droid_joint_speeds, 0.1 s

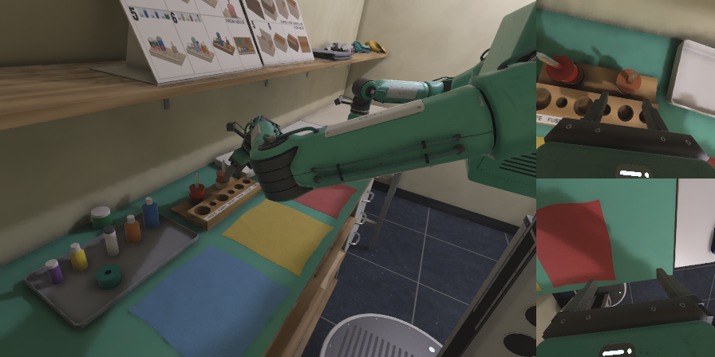R joints 30 67 -44 121 -113 90 -135, 446 -367 162, 0 0 -100, 0 -100 0, 110. L joints 61 14 -82 72 35 -67 -115, 731 23 83, 50 0 -87, -1 -100 0, 63. Torso joints 736. Base. Camera 237 743 546, 39 -79 -48, -86 -49 10

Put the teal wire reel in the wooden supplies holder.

[0.00, 0.00, 0.00, 0.00, 0.00, 0.00, 0.00, 0.00, -0.01, 0.21, -0.02, 0.34, -0.10, -0.23, 0.19, 0.43, 0.000, 0.000, 0.000, 0.00]
